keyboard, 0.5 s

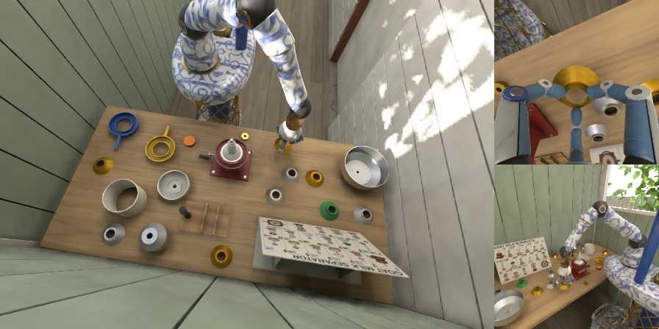R 221 867 471, 0 100 0, 51 0 -86, 36, tips 0 -27 132, 22 12 132, -22 13 131. Base. Camera 942, 6 92 39, 100 -6 0

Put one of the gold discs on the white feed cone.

> a67 r85 s21 x15 thumb 0 4 -2 index -4 -2 -2 middle 5 -2 -2
